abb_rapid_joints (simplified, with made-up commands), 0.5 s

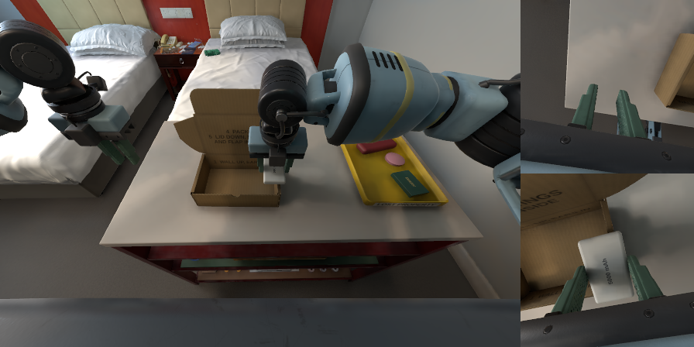R joints 124 20 -90 104 -95 90 -94, 489 -35 935, 18 -1 -98, -3 -100 0, 53. L joints 121 59 -80 108 95 -101 49, 483 310 973, 0 -1 -100, -2 -100 1, 26. Torso joints 377. Base. Head 0 52. Camera 201 0 1273, 62 0 -78, 0 -100 0
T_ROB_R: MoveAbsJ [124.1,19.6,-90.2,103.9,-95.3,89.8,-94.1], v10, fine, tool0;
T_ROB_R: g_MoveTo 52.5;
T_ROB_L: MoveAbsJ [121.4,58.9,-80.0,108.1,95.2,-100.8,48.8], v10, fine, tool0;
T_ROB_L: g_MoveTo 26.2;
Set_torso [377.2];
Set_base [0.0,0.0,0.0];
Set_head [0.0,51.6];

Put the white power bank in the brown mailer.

T_ROB_R: MoveAbsJ [122.0,1.3,-92.5,85.1,-97.0,87.2,-94.1], v300, fine, tool0;
T_ROB_R: g_MoveTo 46.7;
T_ROB_L: MoveAbsJ [121.4,58.9,-80.0,108.1,95.2,-100.8,48.9], v10, fine, tool0;
Set_base [0.0,-0.1,0.0];
Set_head [0.1,51.5];
